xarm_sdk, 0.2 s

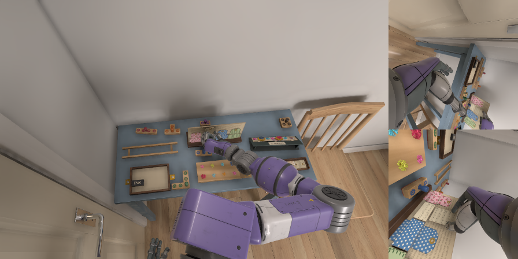R 153 -574 127, 38 -85 -37, 92 40 3, 18, tips 15 24 123, 16 68 125, 7 46 62, -10 43 56. L 211 -111 64, 1 -99 14, -58 11 81, 96, tips 15 12 123, 21 -106 124, 4 -106 125, -13 -107 122. Base. Camera 89 -126 979, 14 -46 -88, -96 -29 0
right.set_servo_cartesian([153.0, -573.6, 127.0, 175.8, 68.4, 109.6])
right.set_gripper_position(158)
right.move_thumb(15.2, 23.8, 123.5)
right.move_index(15.5, 67.6, 125.0)
right.move_middle(6.6, 45.5, 62.2)
right.move_ring(-10.1, 43.0, 55.8)
left.set_servo_cartesian([211.1, -110.9, 64.5, 80.1, -34.7, 6.1])
left.set_gripper_position(850)
left.move_thumb(15.0, 12.0, 123.1)
left.move_index(21.1, -105.7, 124.2)
left.move_middle(4.0, -106.2, 125.3)
left.move_ring(-12.5, -106.9, 121.5)
base.move(0.0, 0.0, 0.0)

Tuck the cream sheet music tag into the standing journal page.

right.set_servo_cartesian([154.5, -575.2, 125.0, 176.0, 68.4, 109.7])
right.set_gripper_position(23)
right.move_thumb(15.3, 29.9, 122.1)
right.move_index(15.7, 61.4, 123.0)
right.move_middle(6.6, 45.6, 62.1)
right.move_ring(-10.1, 43.3, 56.3)
left.set_servo_cartesian([210.9, -110.8, 64.2, 80.1, -34.7, 6.1])
base.move(-0.1, -0.1, 0.0)
